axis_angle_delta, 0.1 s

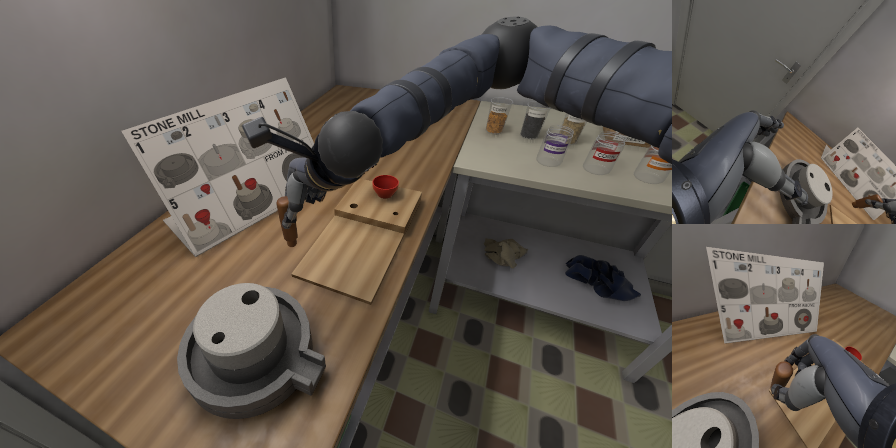R 594 -329 194, 40 11 -91, 28 -96 1, 11, tips 15 28 124, 15 65 125, 7 45 63, -10 42 56, -22 42 51. L 577 99 268, 28 -91 -30, -94 -31 9, 96, tips 15 12 123, 21 -106 124, 4 -106 125, -13 -107 122, -28 -104 102. Base. Camera 422 88 545, 16 -74 -65, -98 -17 -5

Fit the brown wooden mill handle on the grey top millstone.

right position: 1.6 4.7 0.9; rotation: 0.04 0.04 1.00 5.2; gripper: 0.0; thumb: 0.1 1.2 -0.3; index: 0.2 -1.2 -0.4; middle: 0.0 0.0 0.0; ring: 0.0 0.0 0.0; little: 0.1 0.0 0.0
left position: 0.0 0.0 0.0
base: 0.0 0.0 0.0
